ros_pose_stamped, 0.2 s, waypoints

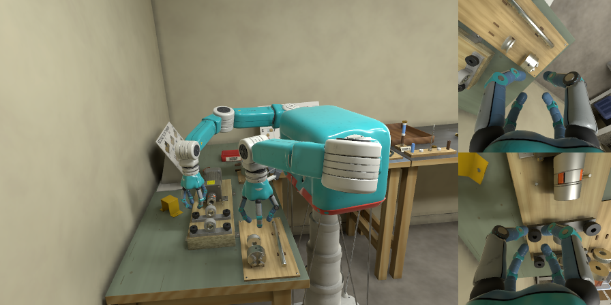R 518 -8 104, 0 0 -100, -49 87 0, 34, tips 0 -23 123, 23 0 123, 0 24 123, -23 0 123. L 338 256 169, 0 1 -100, -98 20 0, 42, tips 0 27 123, 28 0 123, 0 -27 123, -28 0 123. Base. Camera 501 958 634, -12 -93 -33, -98 16 -8
right_pose: {position: {x: 0.5182, y: -0.0082, z: 0.1040}, orientation: {x: 0.253, y: -0.968, z: -0.001, w: 0.001}}
right_gripper: {position: 0.0339}
right_thumb: {thumb_x: 0.0000, thumb_y: -0.0231, thumb_z: 0.1229}
right_index: {index_x: 0.0229, index_y: 0.0000, index_z: 0.1228}
right_middle: {middle_x: 0.0000, middle_y: 0.0242, middle_z: 0.1233}
right_ring: {ring_x: -0.0233, ring_y: 0.0000, ring_z: 0.1229}
left_pose: {position: {x: 0.3385, y: 0.2555, z: 0.1686}, orientation: {x: -0.633, y: 0.774, z: 0.004, w: 0.004}}
left_gripper: {position: 0.0415}
left_thumb: {thumb_x: 0.0000, thumb_y: 0.0275, thumb_z: 0.1230}
left_index: {index_x: 0.0277, index_y: 0.0000, index_z: 0.1231}
left_middle: {middle_x: 0.0000, middle_y: -0.0275, middle_z: 0.1229}
left_ring: {ring_x: -0.0276, ring_y: 0.0000, ring_z: 0.1229}
base: {forward: 0.0000, left: 0.0000, turn_left: 0.000}

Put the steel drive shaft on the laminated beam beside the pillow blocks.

right_pose: {position: {x: 0.5042, y: -0.0492, z: 0.1295}, orientation: {x: 0.252, y: -0.968, z: -0.002, w: 0.002}}
right_gripper: {position: 0.0380}
right_thumb: {thumb_x: 0.0000, thumb_y: -0.0256, thumb_z: 0.1228}
right_index: {index_x: 0.0256, index_y: 0.0000, index_z: 0.1229}
right_middle: {middle_x: 0.0000, middle_y: 0.0263, middle_z: 0.1233}
right_ring: {ring_x: -0.0258, ring_y: 0.0000, ring_z: 0.1229}
left_pose: {position: {x: 0.3075, y: 0.2151, z: 0.1377}, orientation: {x: -0.513, y: 0.858, z: 0.004, w: 0.003}}
left_thumb: {thumb_x: 0.0000, thumb_y: 0.0275, thumb_z: 0.1226}
left_index: {index_x: 0.0276, index_y: 0.0000, index_z: 0.1231}
left_middle: {middle_x: 0.0000, middle_y: -0.0272, middle_z: 0.1230}
left_ring: {ring_x: -0.0277, ring_y: 0.0000, ring_z: 0.1229}
